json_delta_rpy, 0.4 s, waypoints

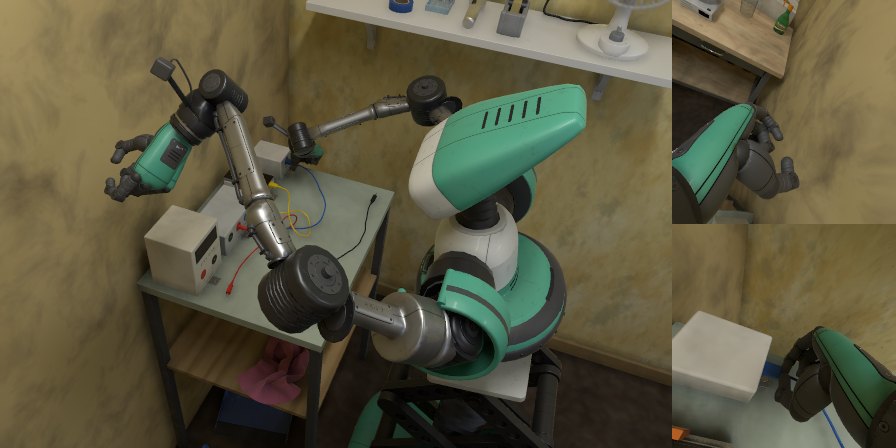R 588 -432 834, 27 -3 -96, -13 -99 0, 0, tips 16 38 106, 19 51 107, 7 45 63, -10 43 57, -22 42 51. L 626 260 1293, 88 7 -46, 27 -88 39, 14, tips 17 -27 107, 17 -67 108, 6 -44 74, -10 -40 66, -22 -39 60. Base. Camera 69 861 1901, 21 -70 -68, -94 -34 6

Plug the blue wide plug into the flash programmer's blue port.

{"right": {"position": {"x": -0.6, "y": 0.6, "z": -1.4}, "rotation": {"roll": 0.0, "pitch": 0.2, "yaw": 0.1}, "thumb": {"thumb_x": 1.1, "thumb_y": -2.1, "thumb_z": -1.0}, "index": {"index_x": -1.0, "index_y": 5.9, "index_z": -1.0}, "middle": {"middle_x": 0.0, "middle_y": -1.0, "middle_z": 8.0}, "ring": {"ring_x": 0.0, "ring_y": -4.0, "ring_z": 5.0}, "little": {"little_x": 0.9, "little_y": -2.0, "little_z": 7.1}}, "left": {"position": {"x": -0.5, "y": 0.1, "z": 0.3}, "grip": 0.15, "thumb": {"thumb_x": -0.8, "thumb_y": 0.0, "thumb_z": -0.3}, "index": {"index_x": -0.3, "index_y": -0.1, "index_z": -0.1}, "middle": {"middle_x": 0.0, "middle_y": -0.1, "middle_z": -0.3}, "little": {"little_x": 0.6, "little_y": 0.2, "little_z": -0.4}}, "base": {"forward": -0.5, "left": 0.0, "turn_left": -0.1}}
